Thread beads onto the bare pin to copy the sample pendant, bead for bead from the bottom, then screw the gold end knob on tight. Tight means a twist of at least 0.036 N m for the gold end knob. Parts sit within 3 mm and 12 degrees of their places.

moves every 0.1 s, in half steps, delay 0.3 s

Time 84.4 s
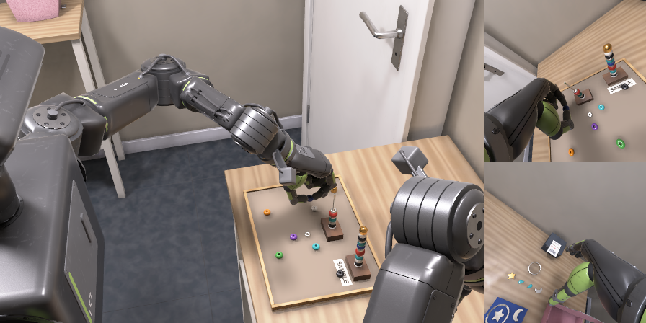C543 R559641331500600500599500517096t515488623i521606624m504606625r487607622l472604602e500632271 L521694426500600499407500463003t518469606i519445608m506456566r490459559l479460554e450656478

L517484494502486499500
L512496496502494499500
L505502497
L500504500
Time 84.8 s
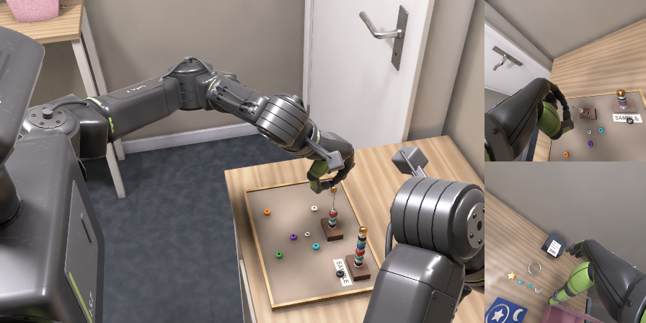C543 R559641331500600500599500517096t515488623i521606624m504606625r487607622l472604602e500632271 L529683423500600499420500440003t518469606i519445608m506456564r490459558l478459553e464653468

L498502501500500500500
L498500501
hold
hold
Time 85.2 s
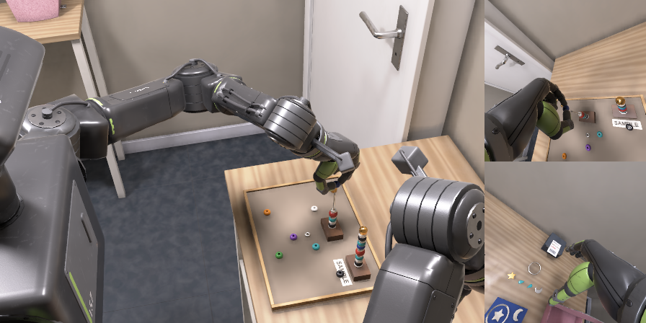C543 R559641331500600500599500517096t515488623i521606624m504606625r487607622l472604602e500632271 L531683423500600500422500437003t518469606i519445608m506456564r490459558l478459553e465653467

L497506499
L497514499
L497516499
L498514501
L498512501
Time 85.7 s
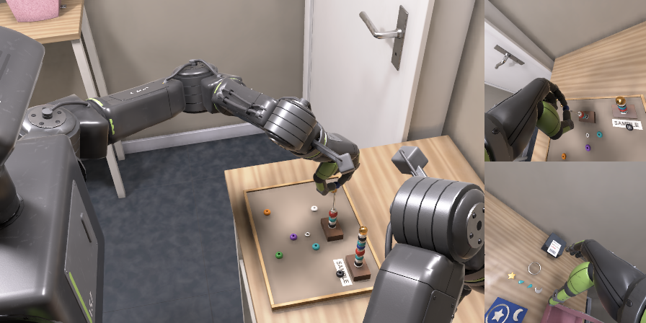C543 R559641331500600500599500517096t515488623i521606624m504606625r487607622l472604602e500632271 L531684423500600500422500437003t518469606i519445608m506456564r490459558l478459553e465654467

L498512501
L498514501
L498522501
L497536499
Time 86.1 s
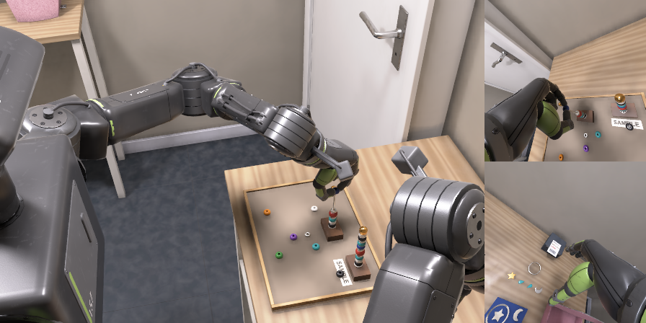C543 R559641331500600500599500517096t515488623i521606624m504606625r487607622l472604602e500632271 L531687423500600499422500437003t518469606i519445608m506456564r490459558l478459553e465656467

L497546499e494516501
L498536501
L498520501
hold
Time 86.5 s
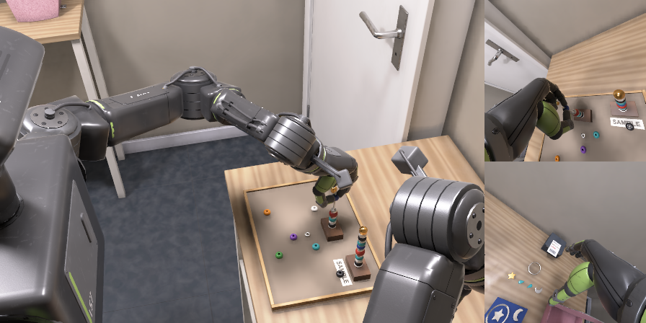C543 R559641331500600500599500517096t515488623i521606624m504606625r487607622l472604602e500632271 L531694423500600500422500437003t518469606i519445608m506456564r490459558l478459553e463659467

hold
hold
hold
Lr500499500
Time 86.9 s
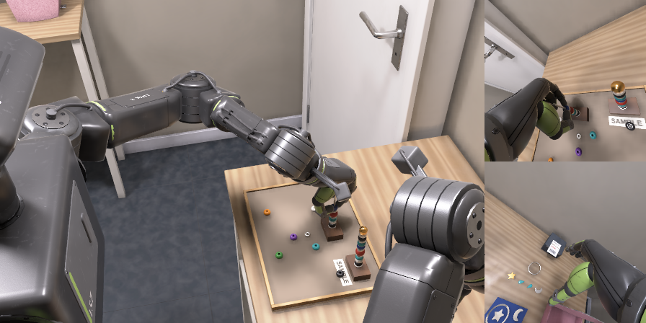C543 R559641331500600500599500517096t515488623i521606624m504606625r487607622l472604602e500632271 L531699423500600499422500437003t518469606i519445608m506456564r490459558l478459553e463660467

L499490498t500499500i500501500
L499468498t500501500i500499500r500501500
L500444500t500504501i500497500r500501500
L498432501t500506500i500495499
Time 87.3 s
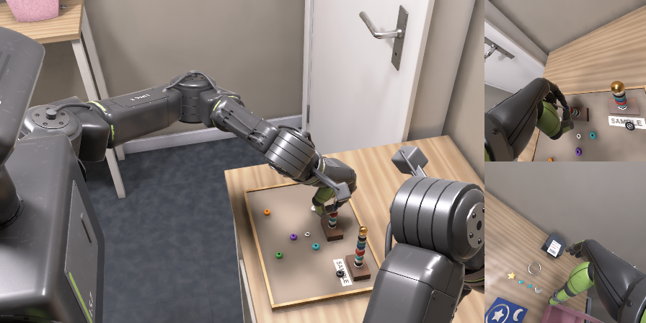C543 R559641331500600500599500517096t515488623i521606624m504606625r487607622l472604602e500632271 L531698423500600499422500437003t518469606i519445608m506456564r490458558l478459553e463660467

L494432496500496500500t499509500i498487499m500501504r500500503l500500502e513464496
L480438481499474498500t499503499i498489500m500500506r500501504e528452484
L468452467498452496500t500499499i499493500m500500506l500501505e539436472
L463482456497440495500m500500506r500500502e542420464
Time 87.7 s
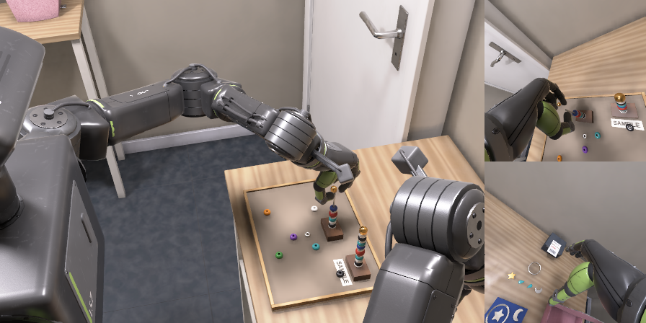C543 R559641331500600500599500517096t515488623i521606624m504606625r487607622l472604602e500632271 L531687423501600499422500437010t518474607i519441608m506456564r490459558l478459553e464656467

Re500496500 L466512459497436495500r500500502l501501504e540416458
Re501500502 L473544473497436495500t500499500m500500503r500500502e534448456
L481566485497438495500r500500502e530482456
L488574490496444497500r500500502l500500501e526500458
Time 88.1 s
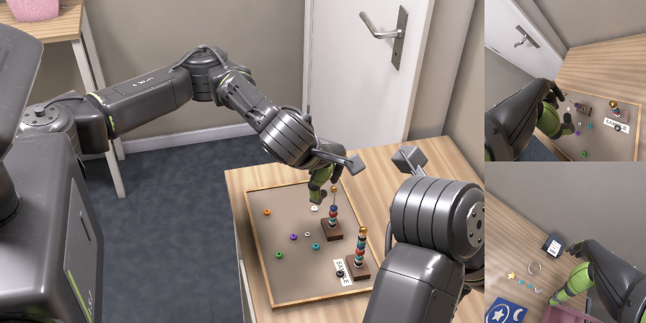C543 R559640331500600500599500517096t515488623i521606624m504606625r487607622l472604602e500632271 L525680416505600498449501414015t517475606i518432608m506457572r490460562l478460557e471643462

Re502502504 L493578490496454497500r500500502e523506462
Re503502505 L495578494499472498500r500500502e517504471
L495570498499490498500e512500479
L496554502e507506488
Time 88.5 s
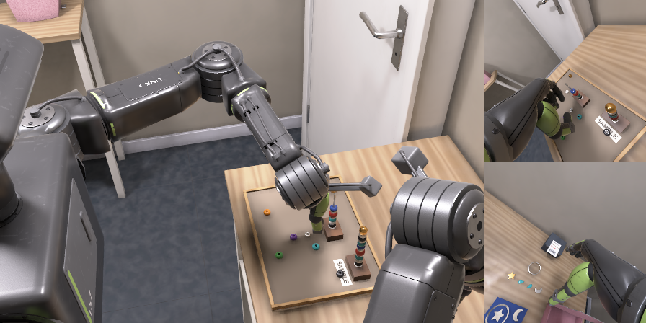C543 R559641331500600500599500517096t515488623i521606624m504606625r487607622l472604602e500632271 L522695412508600499490500401014t517474606i518432608m506457574r490460564l479461559e478636453

L496534502
L496520500
L497510499
hold
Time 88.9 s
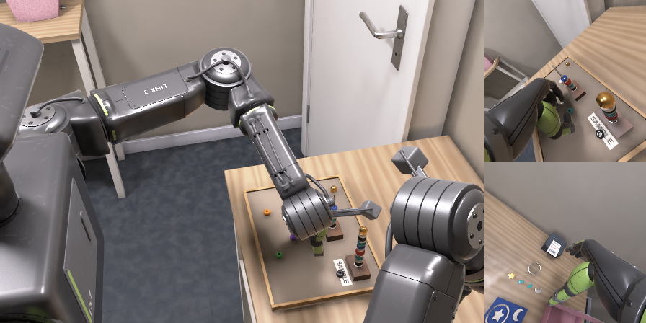C543 R559641331500600500599500517096t515488623i521606624m504606625r487607622l472604602e500632271 L522708412509600500498500400014t517474606i518432608m506457574r490460566l478461559e481637448

L498500501
hold
hold
hold
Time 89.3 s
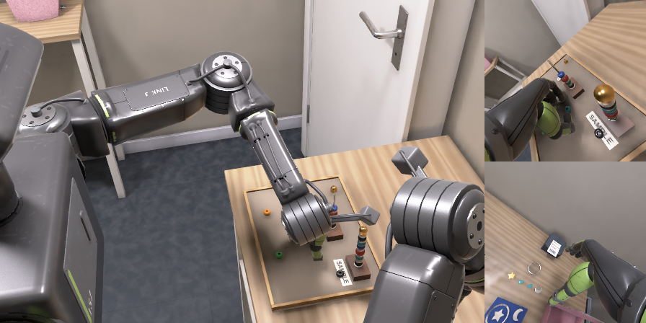C543 R559641331500600500599500517096t515488623i521606624m504606625r487607622l472604602e500632271 L521711411509600500498500400014t517474606i518432608m506457574r490460566l478461559e481639448

hold
hold
L497496504
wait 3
L497514499
L497528499
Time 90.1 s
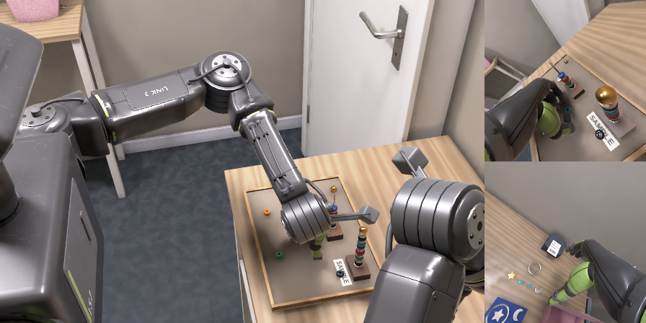C543 R559641331500600500599500517096t515488623i521606624m504606625r487607622l472604602e500632271 L521711412509600500498500400014t517474606i518432608m506457574r490460566l478461559e480639448

L497524499
L498510501
L498502501
hold
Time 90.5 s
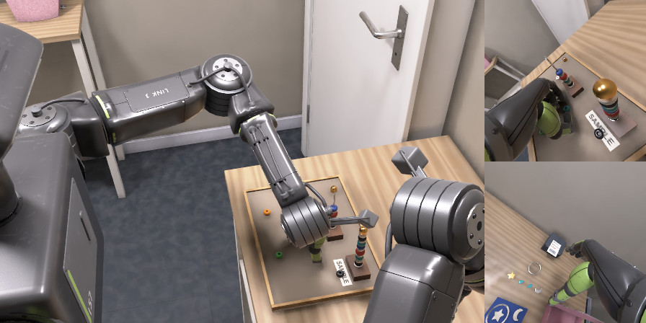C543 R559641331500600500599500517096t515488623i521606624m504606625r487607622l472604602e500632271 L521714412509600499498500400014t517474606i518432608m506457574r490460566l478461559e481641448

Li499500500
hold
Lt500495501i500504501
hold
Lt500496500i500505500
Lt500497500i500505500
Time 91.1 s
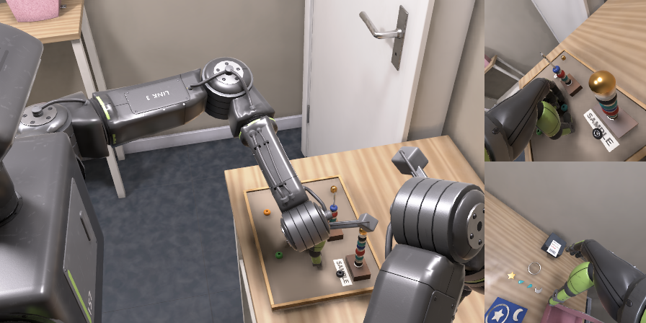C543 R559641331500600500599500517096t515488623i521606624m504606625r487607622l472604602e500632271 L521715412509600500498500400014t517474606i517432607m506457574r490460566l478461559e481642448

Li501505500
Li500505500
Lt500498500i500505500
L498500501t500497500i500505500
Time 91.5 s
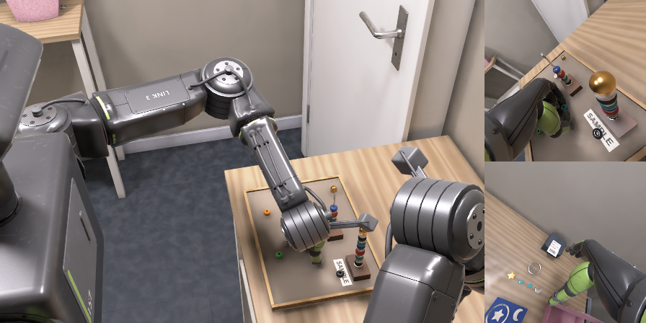C543 R559641331500600500599500517096t515488623i521606624m504606625r487607622l472604602e500632271 L521715412510600500498500400007t517469606i518438608m506457574r490460566l478461559e481642448

L498494501t500496500i500505500
L496482502t500499499i500501499
L496450502t501498497i501503497m500500497r500500497l501500497
L496420502500502500500e496440506
